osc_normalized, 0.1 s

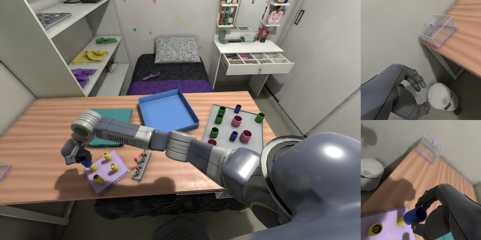R 517 210 118, 0 0 -100, 43 90 0, 25, tips 15 25 124, 23 66 125, 6 64 125, -10 42 57, -21 41 52. L 342 495 166, 0 0 -100, -61 -80 0, 29, tips 14 -25 124, 24 -69 125, 6 -69 125, -10 -40 66, -21 -39 60. Base. Head -26 49. Camera 104 -33 664, 59 -29 -75, -44 -90 0

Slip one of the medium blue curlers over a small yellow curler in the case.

[-0.002, 0.000, -0.019, 0.000, 0.000, 0.000, 0.81, 0.000, 0.000, 0.000, 0.000, 0.000, 0.000, 0.000, 0.000, 0.000, 0.000, 0.000, 0.000, 0.000, 0.000, 0.000, 0.000, 0.000, 0.000, 0.000, 0.000, 0.000, 0.39, 0.000, 0.000, 0.000, 0.000, 0.000, 0.000, 0.000, 0.000, 0.000, 0.000, 0.000, 0.000, 0.000, 0.000, 0.000, 0.000, 0.000, 0.000, 0.000, 0.000]
